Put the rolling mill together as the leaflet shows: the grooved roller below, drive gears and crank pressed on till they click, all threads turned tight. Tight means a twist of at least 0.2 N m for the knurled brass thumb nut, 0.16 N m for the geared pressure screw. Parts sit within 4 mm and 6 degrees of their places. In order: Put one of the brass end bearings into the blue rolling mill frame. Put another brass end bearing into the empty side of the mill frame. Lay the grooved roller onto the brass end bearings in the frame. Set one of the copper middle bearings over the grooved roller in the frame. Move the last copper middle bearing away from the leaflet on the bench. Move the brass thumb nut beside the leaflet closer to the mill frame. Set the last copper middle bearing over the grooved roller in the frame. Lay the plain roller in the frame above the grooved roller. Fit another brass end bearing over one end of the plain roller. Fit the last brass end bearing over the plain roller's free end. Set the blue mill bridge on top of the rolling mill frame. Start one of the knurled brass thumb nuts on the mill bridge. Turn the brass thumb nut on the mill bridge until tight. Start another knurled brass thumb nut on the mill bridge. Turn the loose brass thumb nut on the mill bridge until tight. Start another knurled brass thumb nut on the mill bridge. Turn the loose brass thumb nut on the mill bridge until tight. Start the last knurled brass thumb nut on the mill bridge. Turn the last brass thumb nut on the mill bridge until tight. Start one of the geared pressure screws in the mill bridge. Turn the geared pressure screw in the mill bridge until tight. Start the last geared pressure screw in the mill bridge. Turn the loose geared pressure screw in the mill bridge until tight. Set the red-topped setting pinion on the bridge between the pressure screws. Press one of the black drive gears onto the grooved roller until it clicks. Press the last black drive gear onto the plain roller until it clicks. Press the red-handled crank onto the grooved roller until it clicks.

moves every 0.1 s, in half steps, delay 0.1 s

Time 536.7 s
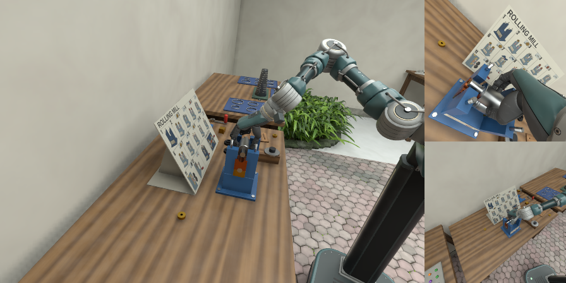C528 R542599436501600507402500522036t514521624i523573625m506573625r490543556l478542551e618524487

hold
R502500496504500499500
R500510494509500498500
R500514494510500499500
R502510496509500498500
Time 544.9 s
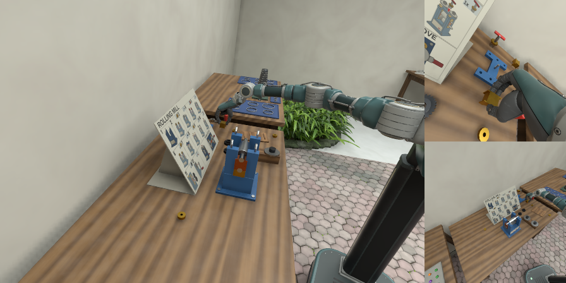C528 R529627544500600503405499531024t515527624i524566625m506566625r490541558l479541552e624566497

hold
R502496493500498500500
R504484478502492499500r500501499
R507470459502484499500
R511452437504472499500e529472515
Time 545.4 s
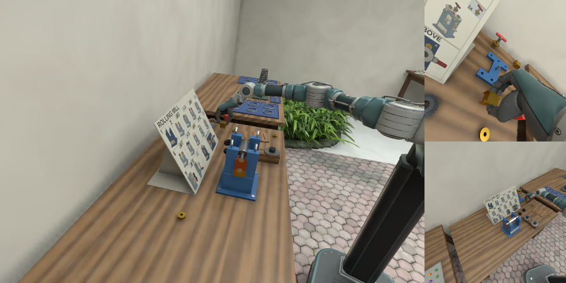C528 R529625542501600504404500527024t515527624i524566625m506566625r490542556l478542551e625565498

R514440422506462498500e537466512
R518430408507456499500e539464514
R517426400507454499500
R518426396507452496500
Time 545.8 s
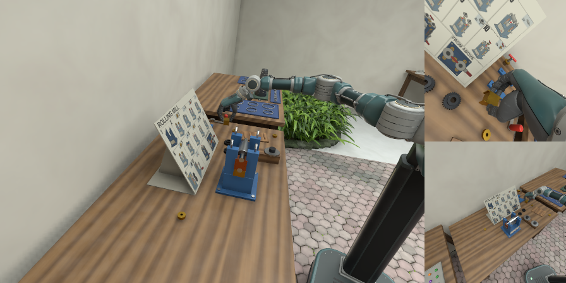C528 R532612524500600509400500497024t515527624i524566625m506566625r490542556l478542551e636556501

R517424395507450496500
R517428395506450498500
R519428394506452498500
R519430394506452498500
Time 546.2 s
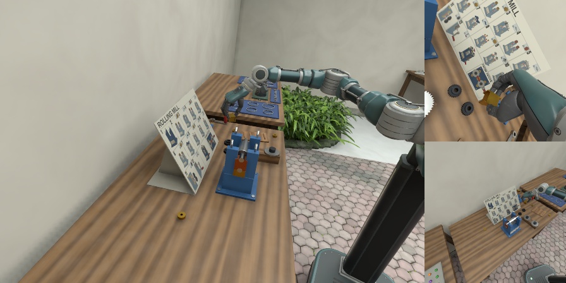C528 R535599506498599514405502467024t515527624i524566625m506566625r490542556l478542551e640551502

R519432391506452498500
R517434389506450498500
R519436388507450496500
R519440385507452496500
